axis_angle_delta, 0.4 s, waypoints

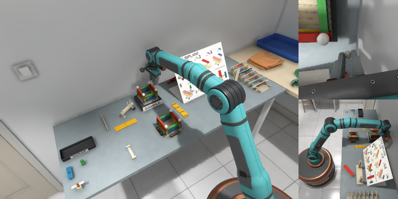R 934 -290 103, 20 -7 -98, 97 -13 21, 15. Base. Camera 214 519 902, 51 -53 -67, -77 -63 -9

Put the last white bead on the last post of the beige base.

position: -4.6 5.5 8.5; rotation: 0.00 0.01 1.00 15.7; gripper: 0.0
base: 0.0 0.0 0.0
